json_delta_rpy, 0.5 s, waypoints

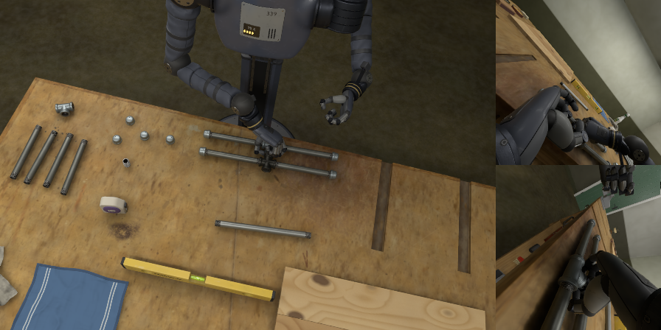R 330 93 5, 48 5 -88, -2 100 4, 17, tips 17 23 107, 17 67 108, 6 44 74, -10 40 66, -22 39 60. L 207 238 140, 46 -89 0, -89 -46 0, 11, tips 17 -29 106, 18 -65 107, 6 -44 74, -10 -40 66, -21 -39 60. Camera 1045 78 1324, -45 -3 -89, -18 98 5

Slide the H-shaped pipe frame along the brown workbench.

{"right": {"position": {"x": 2.4, "y": 0.0, "z": -3.9}, "rotation": {"roll": -0.1, "pitch": 0.0, "yaw": 0.0}, "grip": 0.00, "thumb": {"thumb_x": 1.6, "thumb_y": 18.8, "thumb_z": -6.9}, "index": {"index_x": 3.1, "index_y": -18.6, "index_z": -9.4}, "middle": {"middle_x": 0.1, "middle_y": 0.0, "middle_z": -3.8}, "ring": {"ring_x": 0.0, "ring_y": 0.0, "ring_z": -3.0}, "little": {"little_x": 1.0, "little_y": 0.0, "little_z": -3.0}}, "left": {"position": {"x": 0.0, "y": 0.1, "z": -0.1}, "grip": 0.12, "thumb": {"thumb_x": -0.2, "thumb_y": 0.8, "thumb_z": 0.7}, "index": {"index_x": 0.0, "index_y": 0.0, "index_z": -0.1}, "middle": {"middle_x": 0.0, "middle_y": 0.0, "middle_z": 0.7}, "ring": {"ring_x": -0.1, "ring_y": 0.6, "ring_z": -0.1}, "little": {"little_x": -0.6, "little_y": 0.0, "little_z": -0.3}}}
